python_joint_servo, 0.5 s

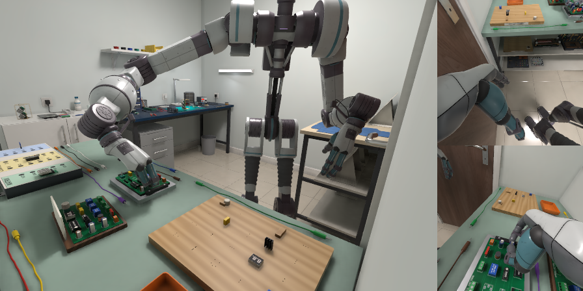R joints 26 66 -39 84 114 -59 -54, 521 -453 36, -24 23 -94, 65 76 2, 0, tips 25 44 132, 27 72 135, 9 56 78. L joints -22 19 5 138 37 -91 10, 255 188 50, -40 -26 -88, -91 25 34, 119, tips 21 14 152, 30 -130 154, 6 -130 154. Torso joints 570. Base. Camera 1132 -182 376, -95 -8 -31, -9 100 2
right.servo_j([0.462, 1.154, -0.687, 1.459, 1.982, -1.026, -0.940])
right.gripper.move(0.000)
right.move_thumb(0.025, 0.044, 0.132)
right.move_index(0.027, 0.072, 0.135)
right.move_middle(0.009, 0.056, 0.078)
left.servo_j([-0.379, 0.326, 0.080, 2.414, 0.654, -1.591, 0.169])
left.gripper.move(0.119)
left.move_thumb(0.021, 0.014, 0.152)
left.move_index(0.030, -0.130, 0.154)
left.move_middle(0.006, -0.130, 0.154)
torso.move(0.570)
base.move(0.000, 0.000, 0.000)

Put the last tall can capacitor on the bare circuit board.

right.servo_j([0.461, 1.167, -0.681, 1.476, 1.986, -1.030, -0.929])
right.move_thumb(0.026, 0.054, 0.129)
right.move_index(0.029, 0.062, 0.130)
left.move_thumb(0.021, 0.013, 0.152)
